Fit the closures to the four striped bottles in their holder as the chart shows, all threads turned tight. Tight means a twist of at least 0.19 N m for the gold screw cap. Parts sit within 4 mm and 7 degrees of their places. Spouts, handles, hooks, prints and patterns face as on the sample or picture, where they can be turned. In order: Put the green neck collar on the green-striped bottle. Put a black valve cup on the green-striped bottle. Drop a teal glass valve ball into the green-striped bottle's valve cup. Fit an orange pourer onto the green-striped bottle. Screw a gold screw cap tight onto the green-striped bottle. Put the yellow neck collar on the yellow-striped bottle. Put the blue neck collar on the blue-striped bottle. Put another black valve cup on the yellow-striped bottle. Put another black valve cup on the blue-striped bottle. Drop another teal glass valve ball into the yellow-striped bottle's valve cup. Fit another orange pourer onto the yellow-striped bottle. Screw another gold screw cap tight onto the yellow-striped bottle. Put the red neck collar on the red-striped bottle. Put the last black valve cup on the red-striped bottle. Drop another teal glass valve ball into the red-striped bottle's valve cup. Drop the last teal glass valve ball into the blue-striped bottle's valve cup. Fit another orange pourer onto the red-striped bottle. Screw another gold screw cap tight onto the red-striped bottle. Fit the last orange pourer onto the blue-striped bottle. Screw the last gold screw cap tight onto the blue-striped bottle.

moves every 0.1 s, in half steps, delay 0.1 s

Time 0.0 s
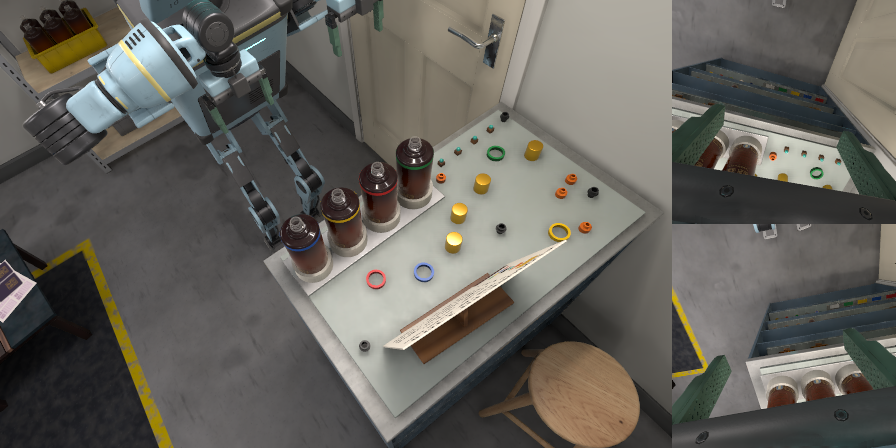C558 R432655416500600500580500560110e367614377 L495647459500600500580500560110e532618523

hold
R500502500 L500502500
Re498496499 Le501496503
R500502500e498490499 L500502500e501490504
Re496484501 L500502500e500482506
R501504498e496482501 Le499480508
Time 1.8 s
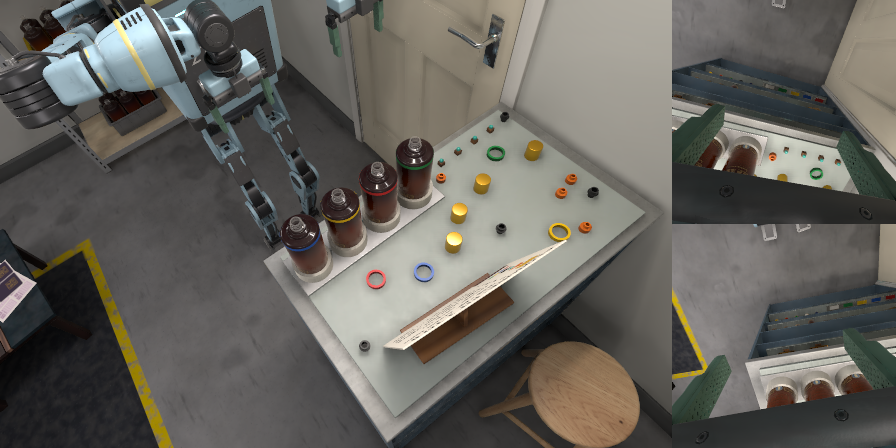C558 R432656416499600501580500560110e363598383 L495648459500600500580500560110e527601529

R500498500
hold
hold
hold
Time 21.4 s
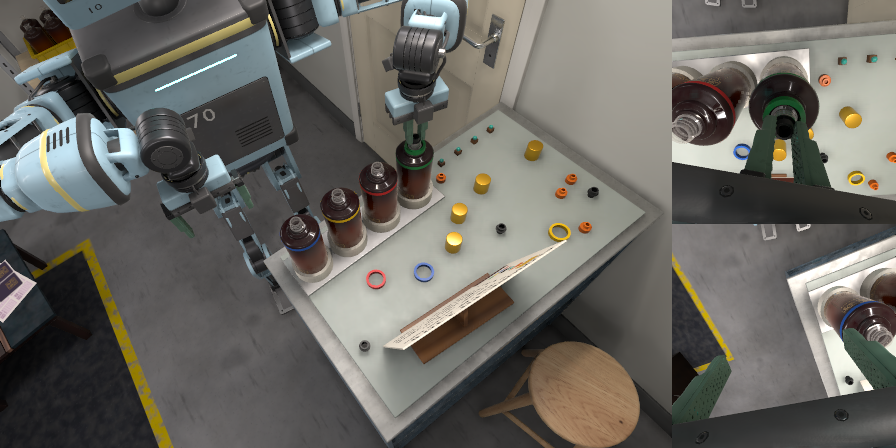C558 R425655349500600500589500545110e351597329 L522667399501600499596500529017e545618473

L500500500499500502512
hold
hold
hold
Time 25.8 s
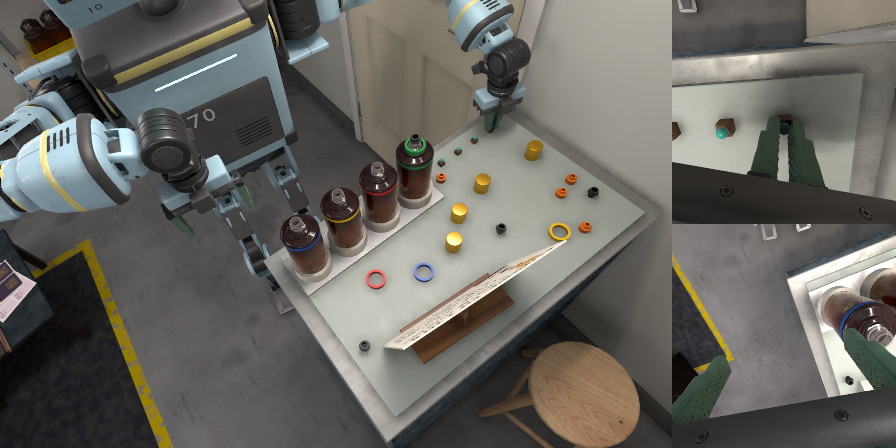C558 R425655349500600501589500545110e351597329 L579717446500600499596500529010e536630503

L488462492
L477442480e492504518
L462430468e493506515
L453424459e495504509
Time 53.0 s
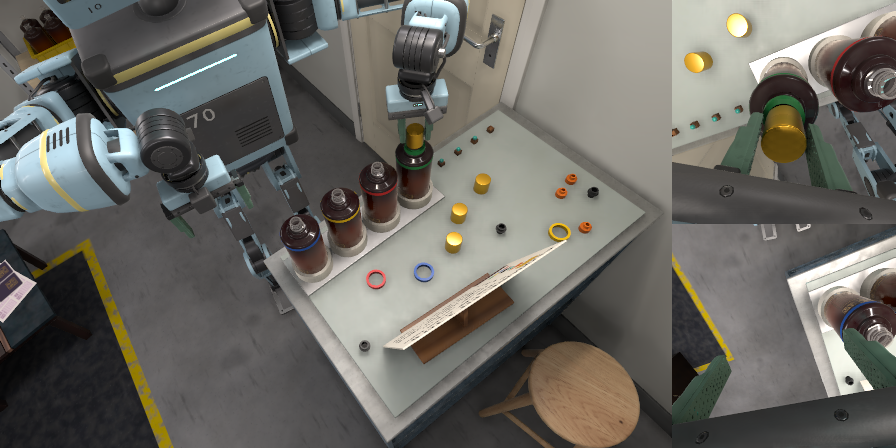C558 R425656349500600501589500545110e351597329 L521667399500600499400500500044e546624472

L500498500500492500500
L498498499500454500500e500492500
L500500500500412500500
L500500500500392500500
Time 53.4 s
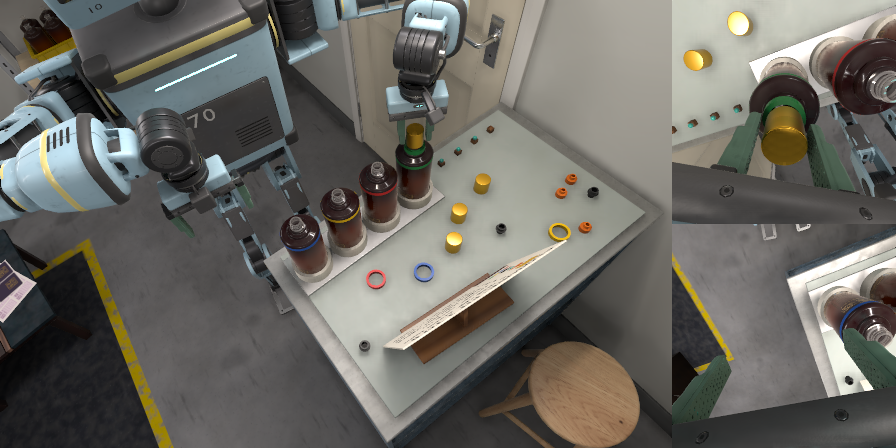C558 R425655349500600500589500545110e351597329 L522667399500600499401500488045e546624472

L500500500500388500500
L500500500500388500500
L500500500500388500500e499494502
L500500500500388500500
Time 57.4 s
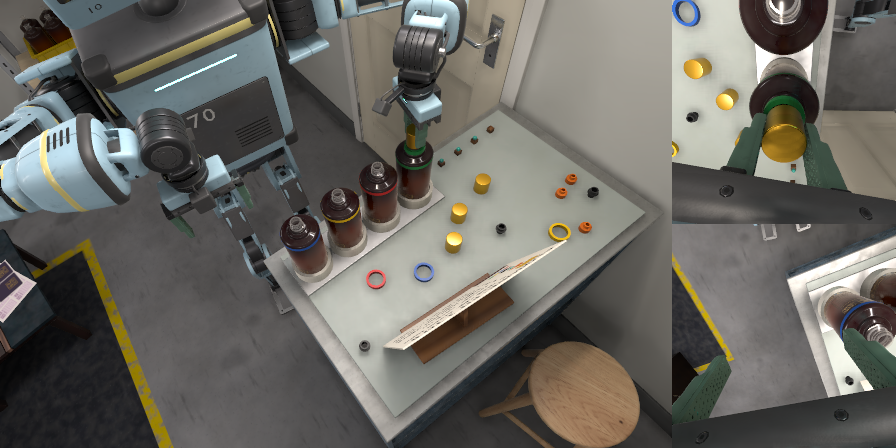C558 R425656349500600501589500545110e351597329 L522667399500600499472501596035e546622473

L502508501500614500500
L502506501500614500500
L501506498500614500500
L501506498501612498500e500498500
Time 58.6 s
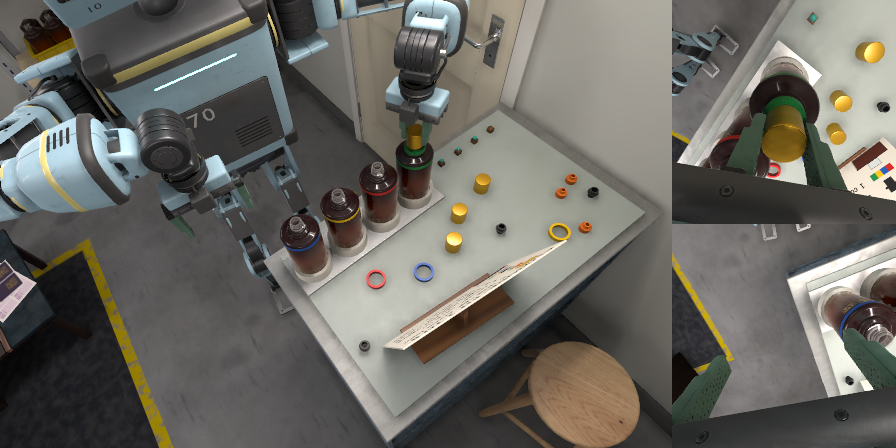C558 R425656349500600501589500545110e351597329 L522667399500600500586500448035e546623472

L500506500498614499500
L502506501498614499500
L502506501497614501500e499498504
L500506500499614502500
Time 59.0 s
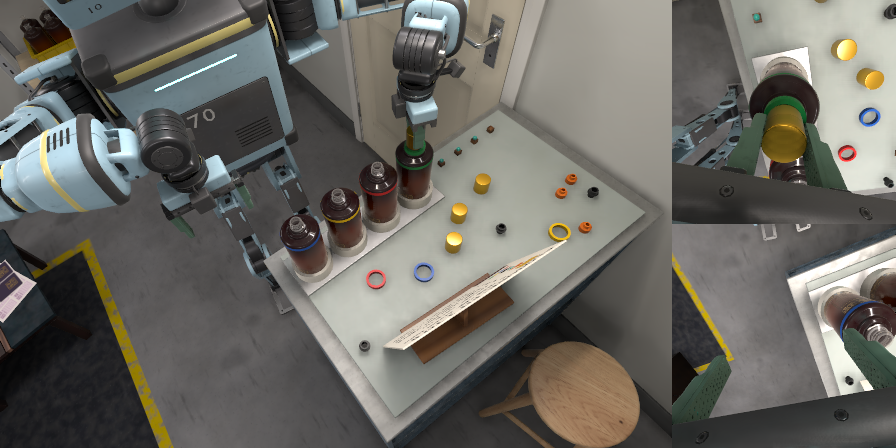C558 R425656349500600501589500545110e351597329 L522667399500600500509500400035e546624472

L500506500500614500500
L500506500499614502500
L502506501499612502500
L500506500499612502500e500498506
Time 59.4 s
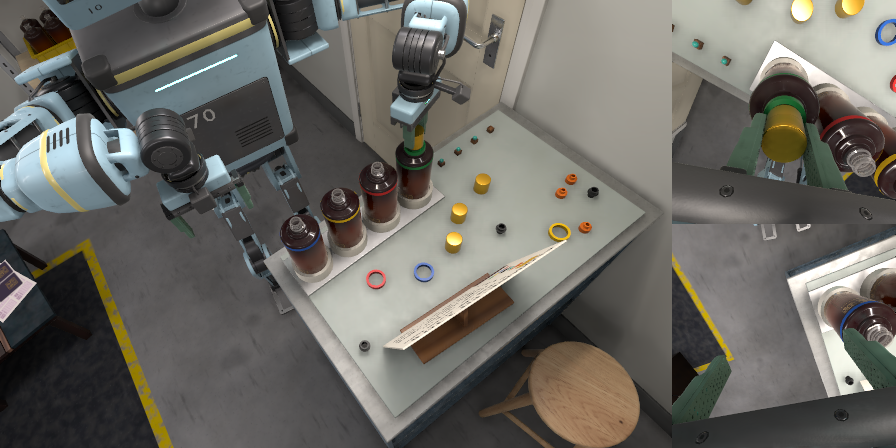C558 R425655349500600501589500545110e351597329 L522667399501600500440500420035e546624472

L500506500499604502500
L500506500499588502510
L500506500499554502509
hold
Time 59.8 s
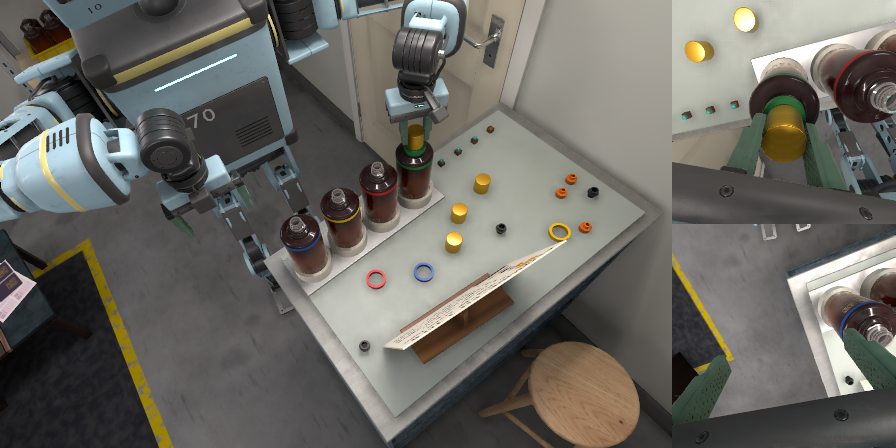C558 R425656349500600501589500545110e351597329 L522667399501600499400501493039e546623472

L502502501500504500500
L500500500500494500500
L500500500500454500500
L500500500500412500500
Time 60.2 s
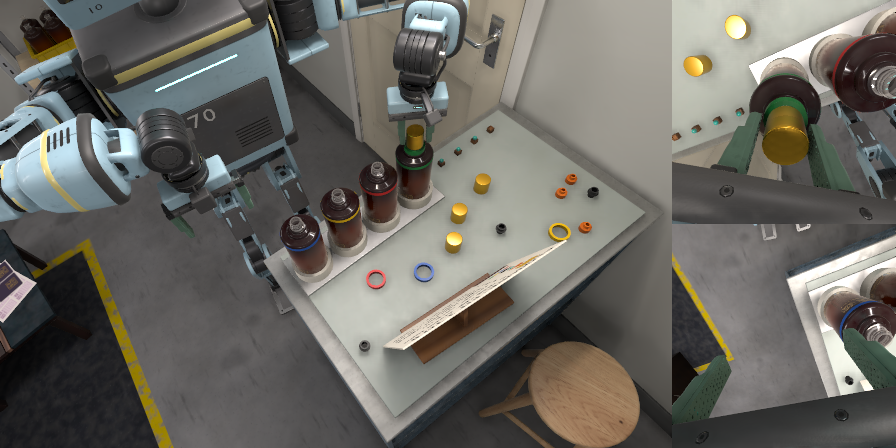C558 R425655349500600501589500545110e351597329 L522668399500600499400500500044e546624472

L500500500500392500500
L498500499500388500500e500494500
L500500500500390500500
L500498500500388500500
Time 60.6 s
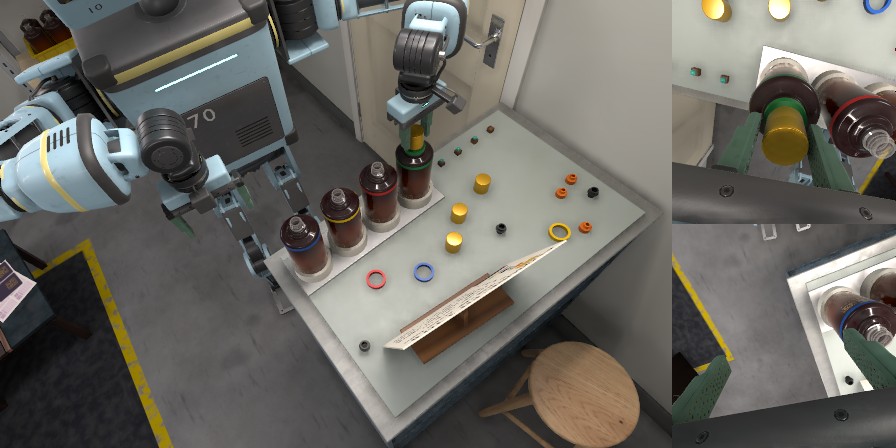C558 R425655349500600501589500545110e351597329 L522668399501600499426500433044e546624472

L500500500499388502500
L500500500499388502500
L500500500500388500500e500494500
L500500500502388501500
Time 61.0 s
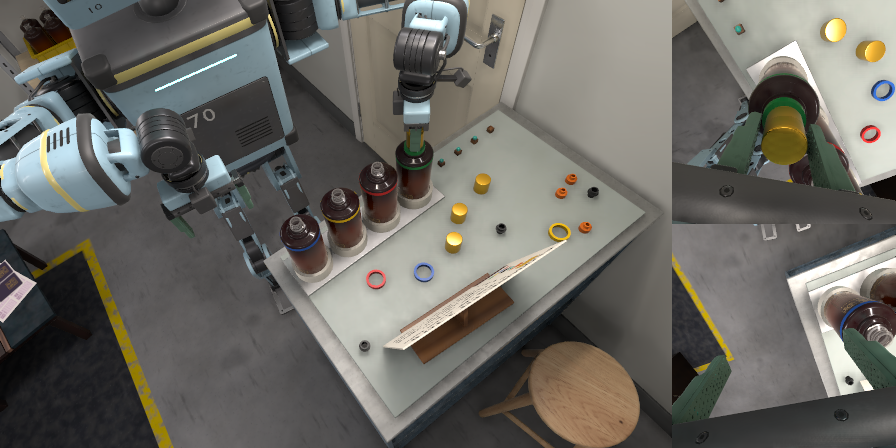C558 R425656349500600501589500545110e351597329 L522668399500600499500499400044e546624473

L500500500502388501500
L500500500500388500500
L500500500500388500500
L500500500500388500500e499494502
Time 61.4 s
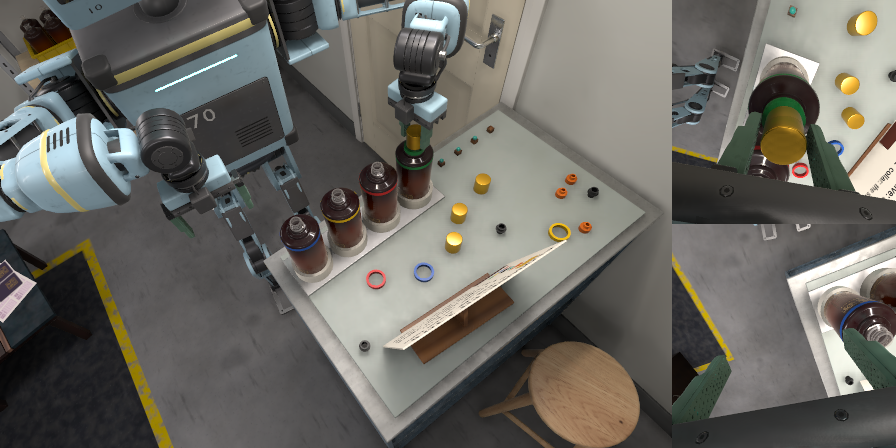C558 R425655349500600501589500545110e351597329 L522668399500600499574499432044e546623472

L500498500500388500500
L500498500500388500500
L500502500502388501500
L500500500500388500500
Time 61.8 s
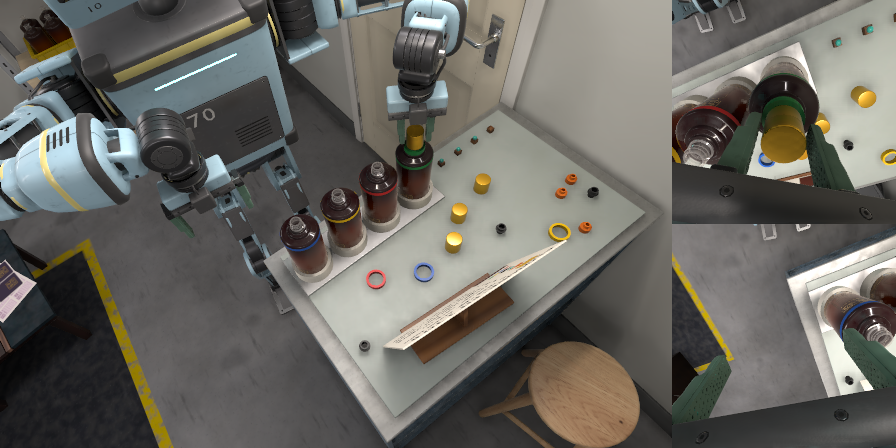C558 R425656349500600501589500545110e351597329 L522667399500600499600500509044e546623473

L500500500500388500500e501494504
L500500500500386500500
L500498500500386500500
L500498500500388500500
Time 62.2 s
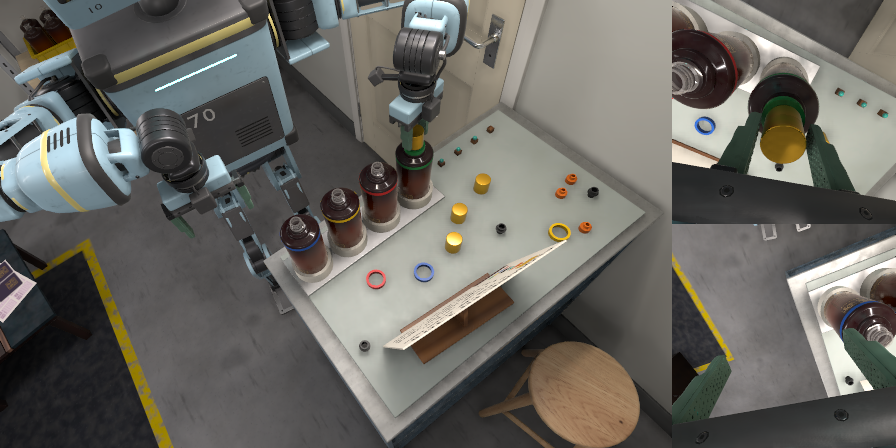C558 R425656349500600501589500545110e351597329 L522667399500600499560500580044e546622472

L500500500500388500500
L500500500500388500500
L500500500500388500500e499494502
L500500500500394500500
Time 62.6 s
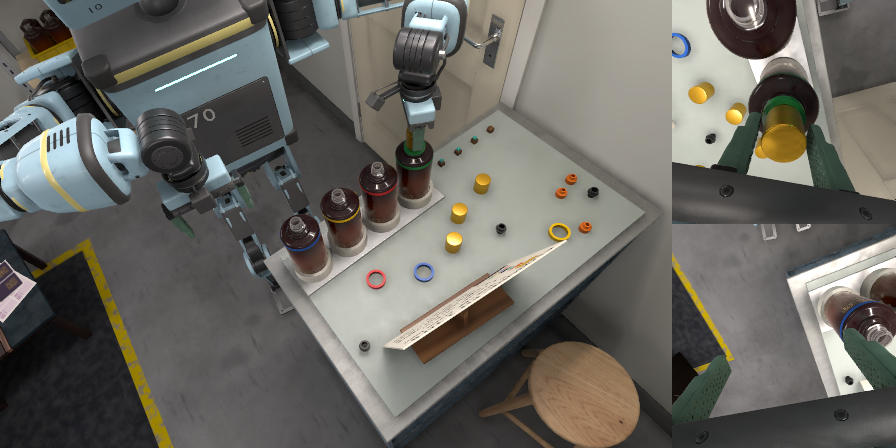C558 R425655349500600501589500545110e351597329 L522667399500600500481501598044e546623472

L500498500500430500500
L500500500500466500500
L500500500500488500500
hold
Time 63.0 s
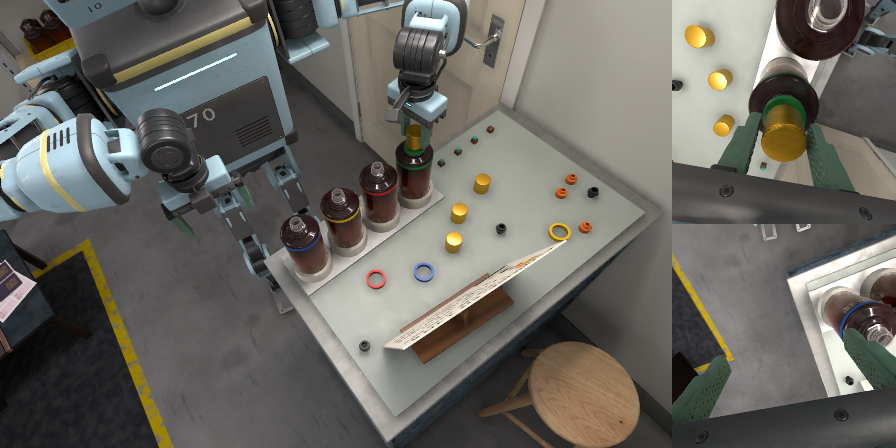C558 R425656349500600501589500545110e351597329 L522667399500600500433500574044e546622472

hold
L500500500500500500460
L500500500500500500460
L500500500500500500460
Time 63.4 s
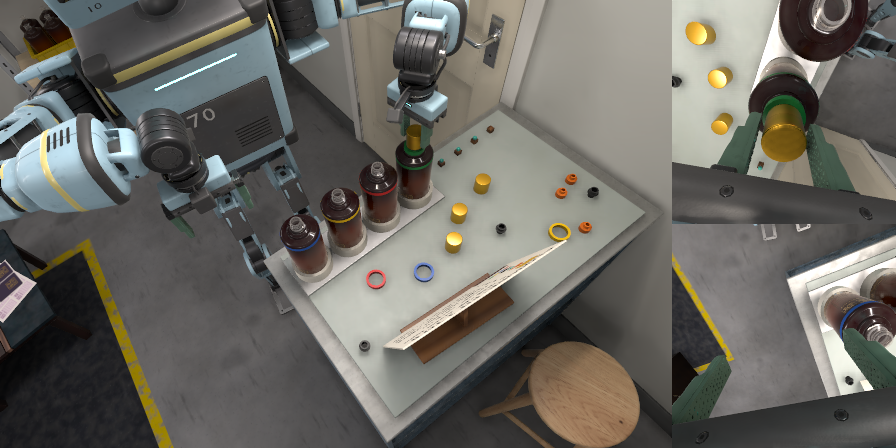C558 R425656349500600501589500545110e351597329 L522667399500600500431500573043e546622472

L500500500500500500490
L500500500500500500490
L500500500500500500490
hold
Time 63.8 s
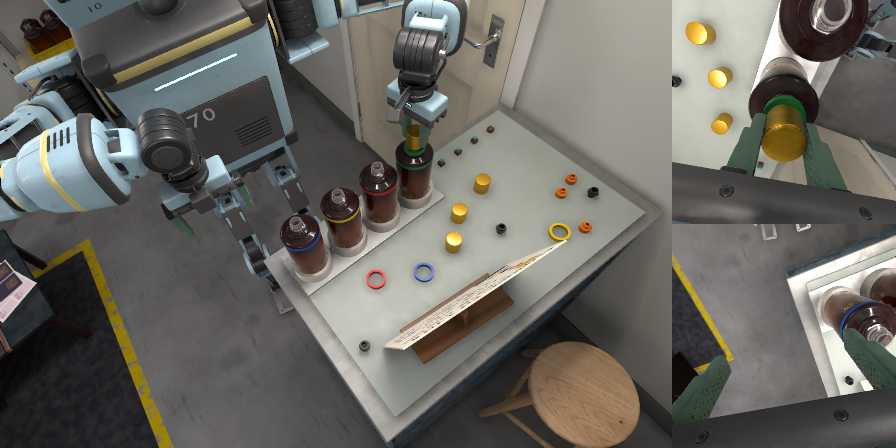C558 R425656349500600501589500545110e351597329 L522667399500600500431500573035e546622472

hold
hold
hold
L500504500500516500500
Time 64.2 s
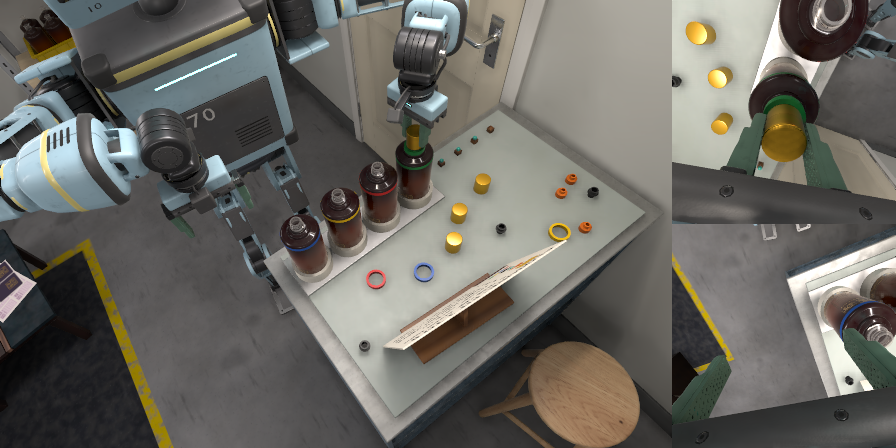C558 R425656349500600501589500545110e351597329 L522667399500600500431500573035e546622472

L500506500500536500500
L500508500500568500500
L500508500500598500500
L500508500500610500500e501498504
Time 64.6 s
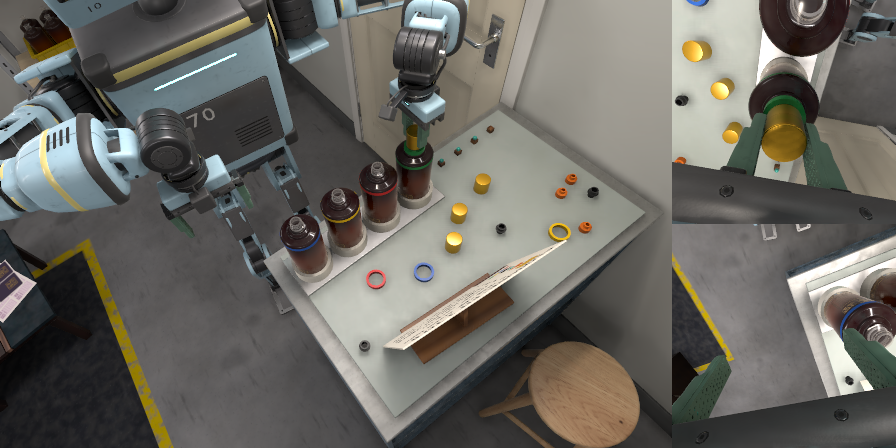C558 R425655349500600501589500545110e351597330 L522667399500600500446501584035e546622472

L500508500500614500500
L500508500500614500500
L500508500499614502500
L500508500499612502500
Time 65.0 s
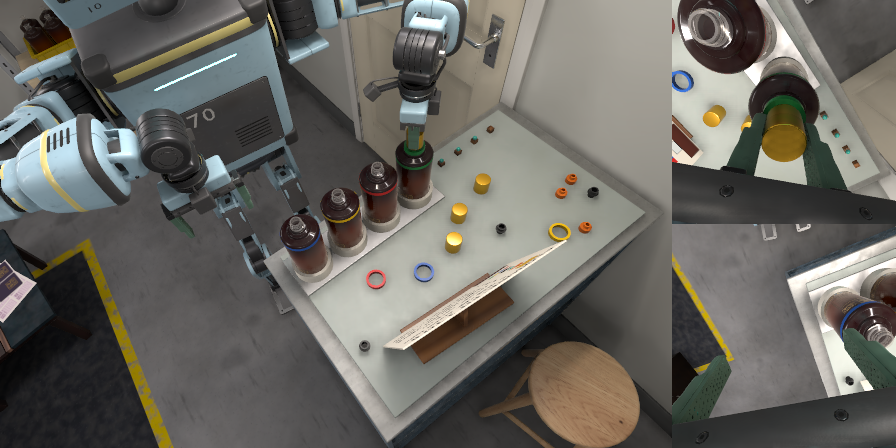C558 R425656349500600501589500545110e351597329 L522667399501600499534500594035e546622472

L500508500500614500500
L500508500500614500500e501498504
L500508500499614502500
L499508502500614500500
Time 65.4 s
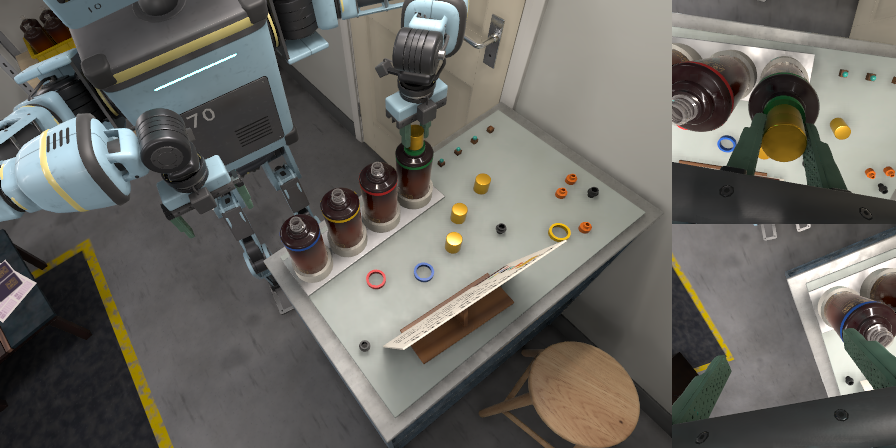C558 R425656349500600501589500545110e351597329 L522667399501600499592500539035e546622472

L499508502500614500500
L502508501500614500500
L502508501500614500500
L502508501500612500500e499498502
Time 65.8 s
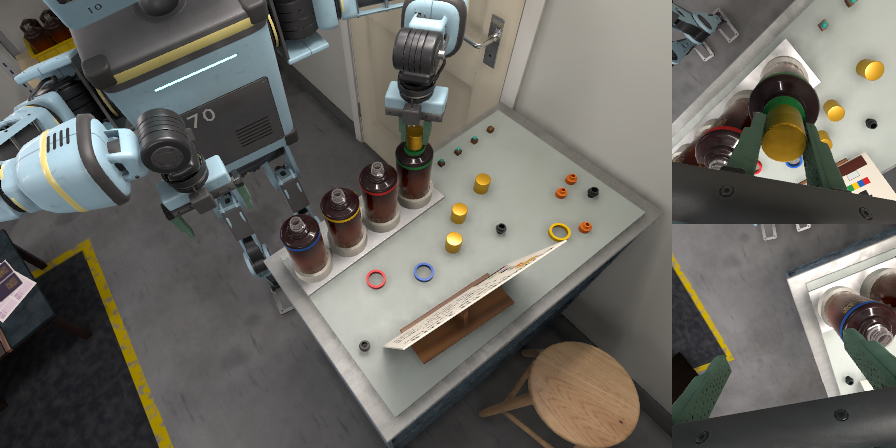C558 R425656349500600501589500545110e351597329 L522667399500600499594499467035e546623472

L502508501500612500500e499496502
L502508501500614500500e499500502
L502508501500614500500e500504500
L502508501500612500500e500502500
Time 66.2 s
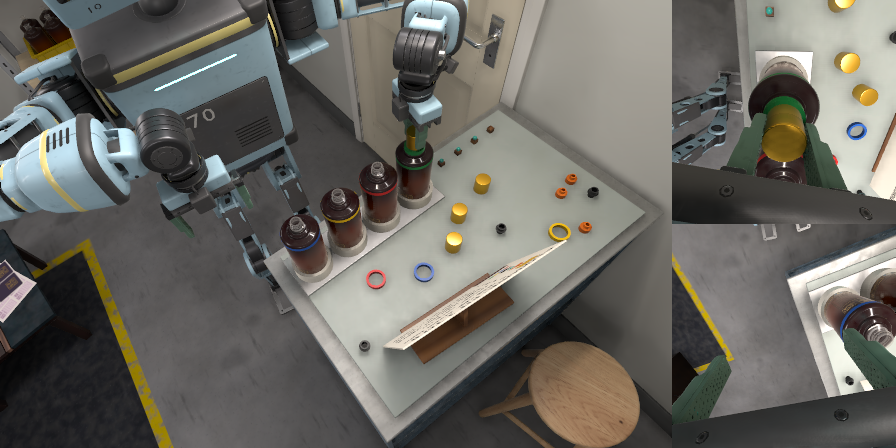C558 R425656349500600501589500545110e351597329 L521667399500600499529499404035e546623472

L502508501500614500500
L502508501500614500500
L502508501500614500500
L502508501500614500500
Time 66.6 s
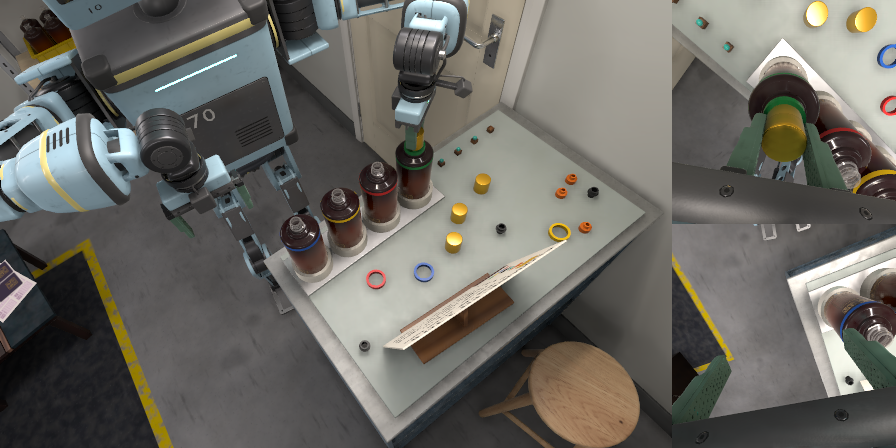C558 R425655349500600501589500545110e351597329 L521668399500600499449499414035e546623472

L502508501500610500500
L502508501500604500500e499498502
L502508501500592500510e499496502
L500508500500554500500
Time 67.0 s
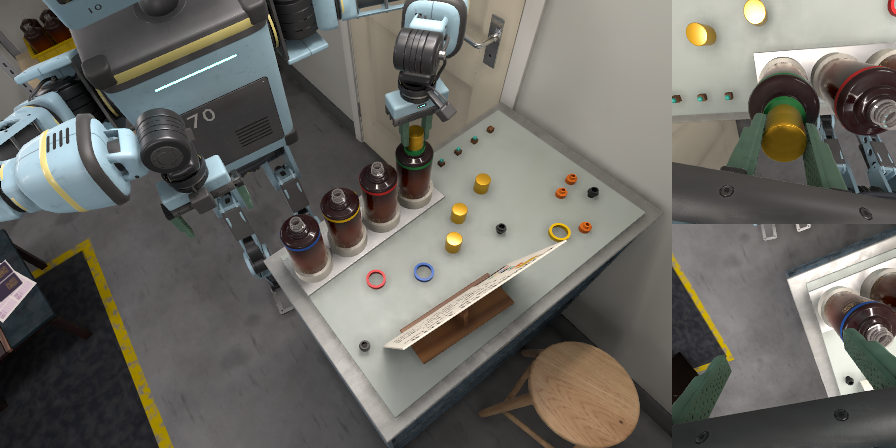C558 R425656349500600501589500545110e351597329 L522668399500600499402500478035e546624472

L500508500500520500500
hold
L502498501500492500500
L500498500500454500500
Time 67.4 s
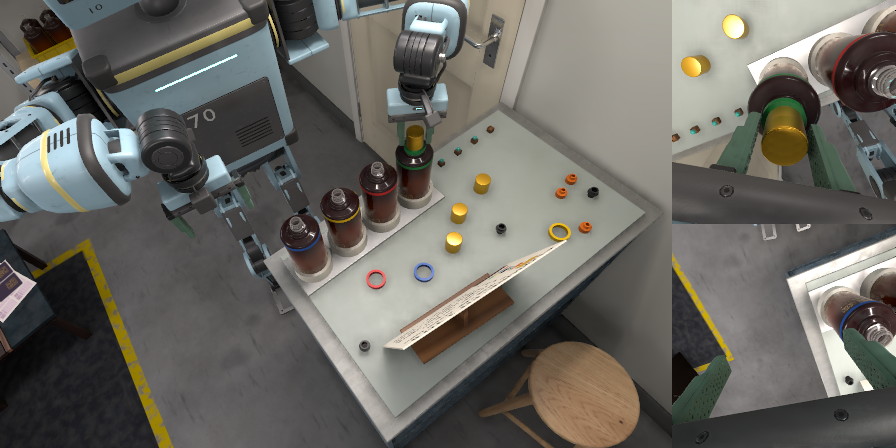C558 R426655349500600501589500545110e351597329 L522669399500600499400500502045e546624473

L500500500500412500500
L500502500500392500500
L500500500500390500500
L500500500500388500500e500494500
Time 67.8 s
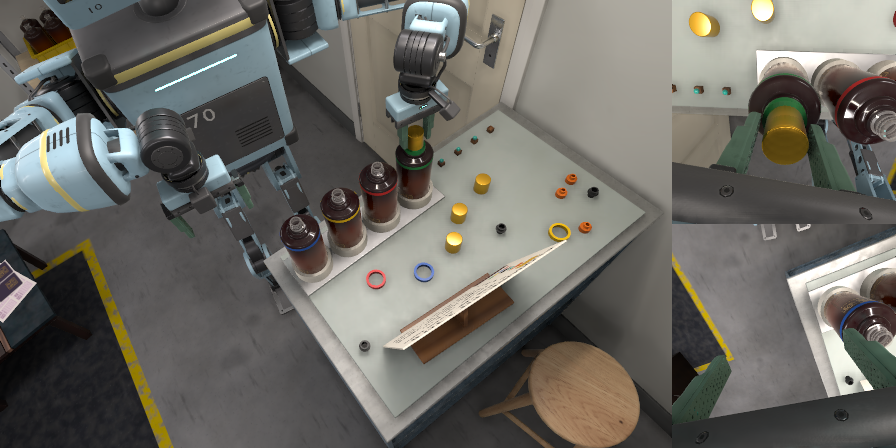C558 R425655349500600501589500545110e351597329 L522668399500600499409500459045e546624473

L500500500500386500500
L500500500500386500500
L500498500500388500500
L500500500502388501500
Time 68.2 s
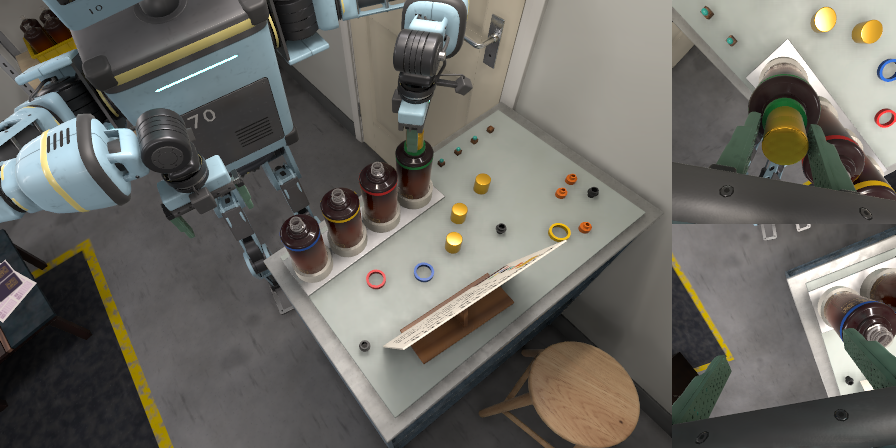C558 R425655349500600500589500545110e351597329 L522668399500600499479499402045e546624473

L501500498500390500500e500496500
L501500498500390500500
L500498500500388500500
L499502502502388501500
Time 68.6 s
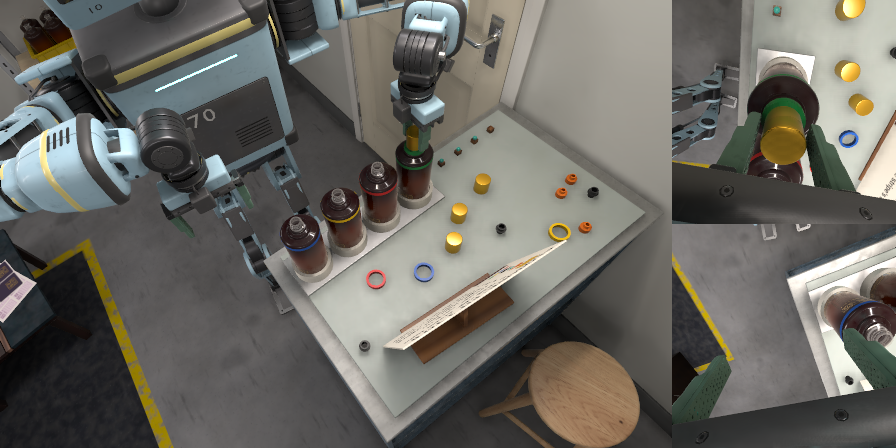C558 R425655349500600500589500545110e351597329 L522668399501600499558499419045e546623473

L500500500500388500500e500496500
L500500500500388500500
L500500500500388500500
L500500500500386500500
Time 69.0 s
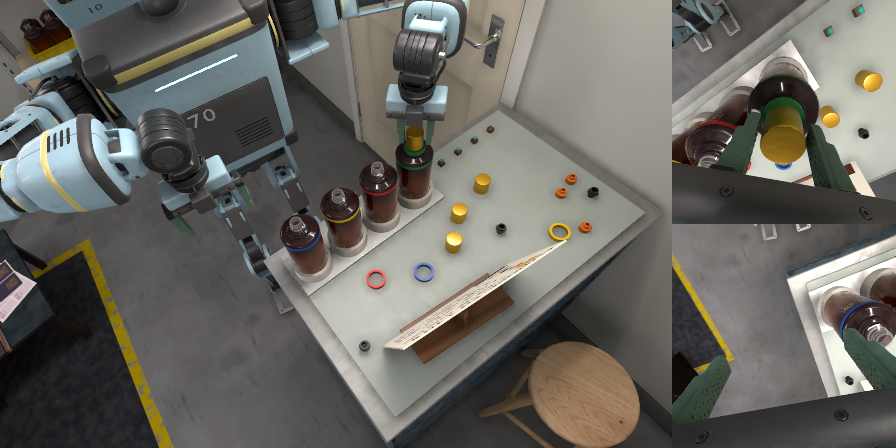C558 R425655349500600501589500545110e351597329 L522668399501600499599499488045e546623472

L500500500500388500500e499494502
L500500500500390500500
L500498500500388500500
L500500500499388502500
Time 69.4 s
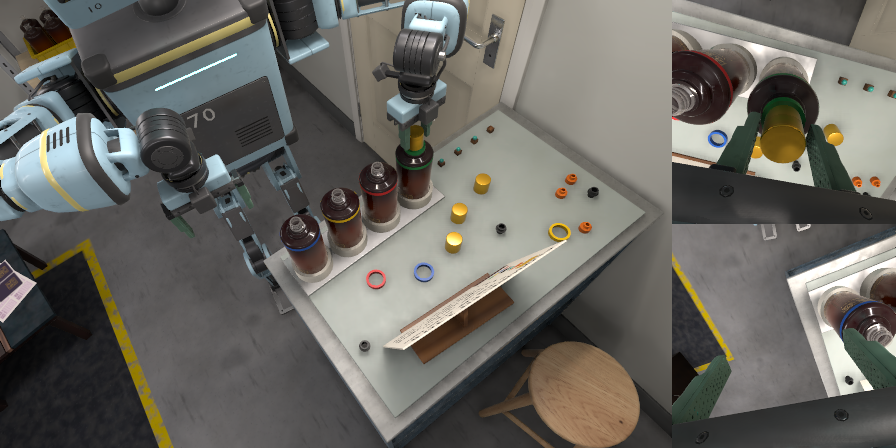C558 R425655349500600500589500545110e351597330 L522668399501600499575500566045e546622473

L500500500500388500500
L500500500500388500500e500494500
L500500500500388500500
L500498500500388500500
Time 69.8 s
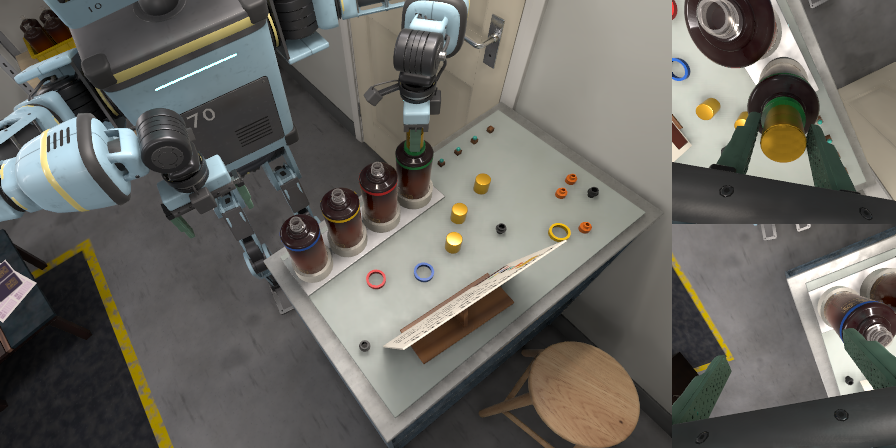C558 R426656349500600501589500545110e351597329 L522668399500600500502500600045e546622472

L500498500500394500500
L500500500500428500500
L500500500500466500500
L500500500500488500500
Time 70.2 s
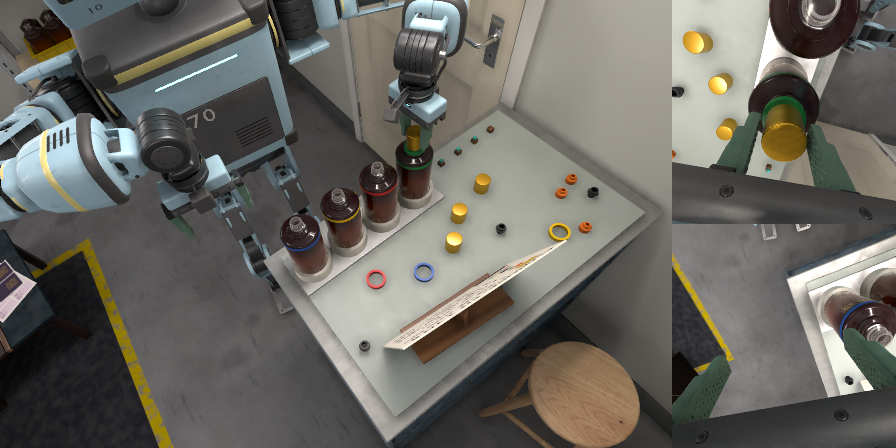C558 R425655349500600501589500545110e351597329 L522668399500600499436501576045e546622473

hold
hold
L500500500500500500460
L500500500500500500460
